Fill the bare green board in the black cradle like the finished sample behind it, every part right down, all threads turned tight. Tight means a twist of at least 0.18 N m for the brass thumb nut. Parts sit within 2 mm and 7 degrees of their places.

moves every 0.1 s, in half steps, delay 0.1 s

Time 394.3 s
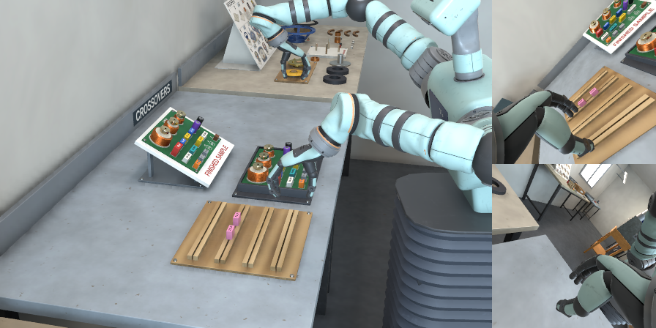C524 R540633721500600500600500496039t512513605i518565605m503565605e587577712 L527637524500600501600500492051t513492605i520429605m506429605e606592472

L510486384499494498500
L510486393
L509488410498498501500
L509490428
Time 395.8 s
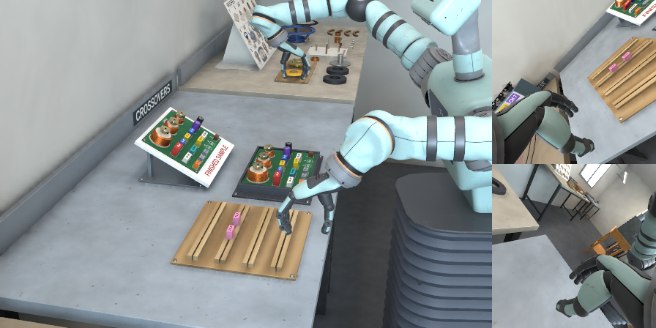C524 R540633721500600500600500496039t512513605i518565605m503565605e587577712 L530633486500600500600500496051t513492605i520429605m506429605e626584472

hold
hold
hold
hold
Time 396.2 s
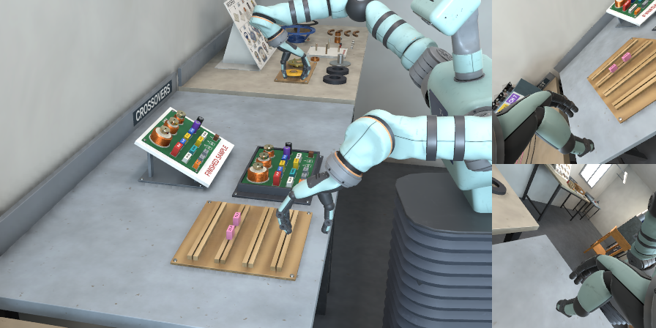C524 R540633721500600500600500496039t512513605i518565605m503565605e587577712 L530633487500600500600500496051t513492605i520429605m506429605e626584472

hold
hold
hold
hold
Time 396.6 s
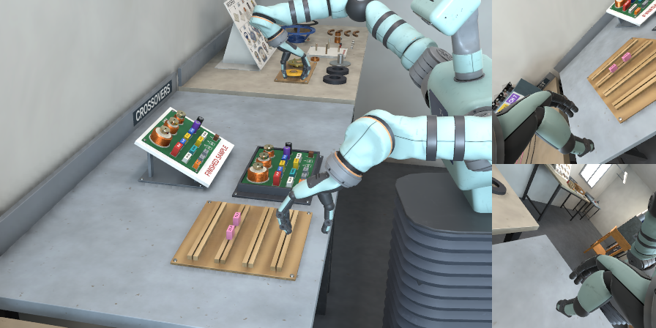C524 R540633721500600500600500496039t512513605i518565605m503565605e587577712 L530633487500600500600500496051t513492605i520429605m506429605e626584472

done
